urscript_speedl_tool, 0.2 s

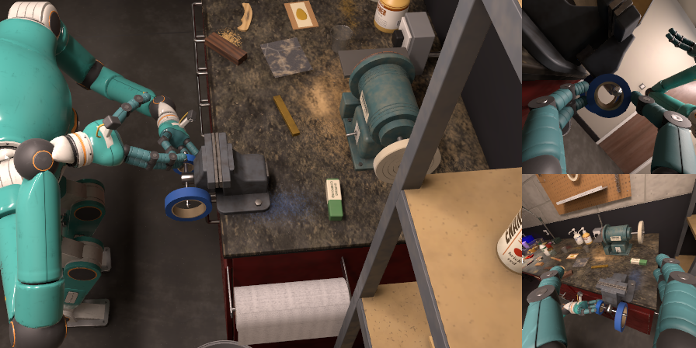R -162 913 740, 79 29 53, 49 22 -85, 126, tips 0 -75 146, 12 74 147, -12 74 147. L -151 1248 912, 34 -22 -91, -67 -74 -7, 57, tips 0 38 145, 12 -36 147, -12 -37 146. Camera 2060, 2 82 58, 100 -3 0

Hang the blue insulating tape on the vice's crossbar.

speedl(in_tool([0.000, 0.000, 0.000, 0.00, 0.00, 0.00]), a=5) # right
rq_move(0) # right
set_thumb([0.000, 0.000, 0.000]) # right
set_index([0.000, 0.000, 0.000]) # right
set_middle([0.000, 0.000, 0.000]) # right
speedl(in_tool([0.000, 0.000, 0.000, 0.00, 0.00, 0.00]), a=5) # left
rq_move(117) # left
set_thumb([0.000, 0.035, 0.000]) # left
set_index([0.000, -0.037, 0.000]) # left
set_middle([0.000, -0.023, 0.000]) # left
